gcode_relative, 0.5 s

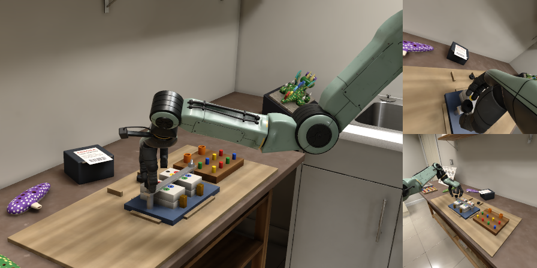R 551 428 908, 0 0 -100, 88 -47 0, 49, tips 19 22 148, 31 90 150, 8 90 150, -13 49 79. Base. Camera -459 1140 1477, 71 -62 -33, -64 -76 5

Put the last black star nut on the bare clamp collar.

G91 G1 X37.9 Y-19.6 Z21.7 A0.0 B-0.1 C15.6 S48.1
M100 (ring) 0.0 -0.3 1.1
